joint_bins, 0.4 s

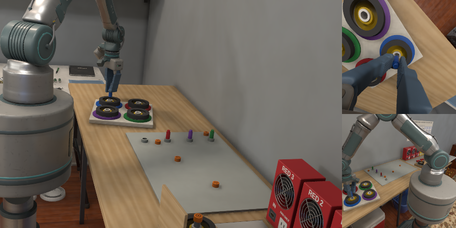R joints -54 46 97 1 35 30, 370 492 90, 0 0 -100, -39 92 0, 14. Torso joints 269. Base. Camera 40 -1373 676, 30 89 -33, 95 -28 11

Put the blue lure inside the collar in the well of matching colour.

128 131 129 128 124 128 0 128 128 128 128
